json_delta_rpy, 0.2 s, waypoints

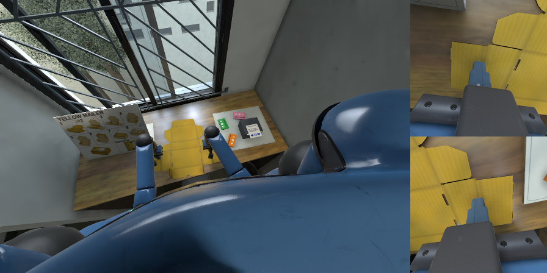R 386 -150 32, 0 0 -100, -17 -99 0, 0. L 441 168 32, 0 0 -100, -17 -99 0, 0. Base. Camera 90 -19 864, 42 -14 -90, -31 -95 0

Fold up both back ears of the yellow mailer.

{"right": {"position": {"x": 40.9, "y": -13.3, "z": -5.3}, "rotation": {"roll": -0.2, "pitch": -0.3, "yaw": 0.0}}, "left": {"position": {"x": 42.8, "y": -1.4, "z": -6.3}, "rotation": {"roll": 0.2, "pitch": -0.2, "yaw": 0.1}}, "base": {"forward": -0.3, "left": 0.0, "turn_left": 0.0}}
